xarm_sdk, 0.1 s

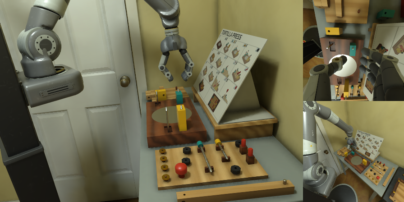R 556 -151 174, 2 -5 -100, 83 -55 5, 38, tips 0 -32 175, 30 30 178, 0 30 178, -30 30 178. Base. Camera -100 -926 461, 51 78 -36, 81 -58 -11
arm.set_servo_cartesian([556.1, -150.6, 173.9, 177.2, 1.7, 56.5])
arm.set_gripper_position(213)
arm.move_thumb(0.0, -31.7, 175.5)
arm.move_index(30.3, 30.3, 177.9)
arm.move_middle(0.0, 29.7, 178.1)
arm.move_ring(-30.3, 29.9, 178.0)
base.move(0.0, 0.0, 0.0)

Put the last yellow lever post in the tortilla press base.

arm.set_servo_cartesian([557.5, -150.7, 176.3, 177.4, 1.9, 56.5])
arm.set_gripper_position(212)
arm.move_thumb(0.0, -31.3, 175.4)
arm.move_index(30.3, 30.6, 177.6)
arm.move_middle(0.0, 29.9, 178.0)
arm.move_ring(-30.3, 29.8, 178.1)
